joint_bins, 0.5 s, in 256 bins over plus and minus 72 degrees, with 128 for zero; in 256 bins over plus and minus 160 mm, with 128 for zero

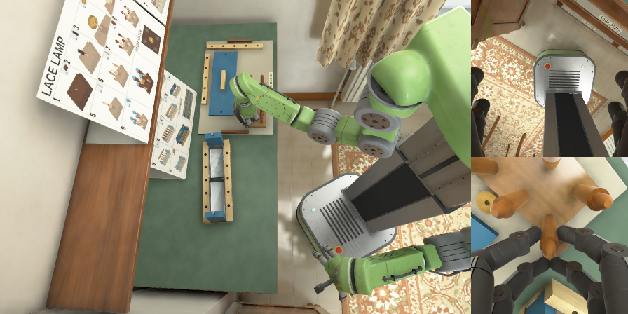R joints 55 -17 68 55 131 134 -29, 337 -534 79, 0 0 -100, -25 97 0, 13, tips 18 -14 147, 18 15 147, -18 7 146, -18 -7 146. L joints -16 -55 95 80 105 164 -149, 373 119 177, 0 0 -100, 0 -100 0, 126, tips 18 74 147, 18 -74 147, -18 -74 147, -18 74 147. Torso joints 753. Base. Camera 559 -8 1213, -9 -33 -94, -88 46 -8

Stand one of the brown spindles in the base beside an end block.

128 127 135 126 123 135 124 0 128 128 128 128 128 128 128 128 128 128 128 128 128 128 128 128 128 128 128 255 128 128 128 128 128 128 128 128 128 128 128 128 128 128 128 128
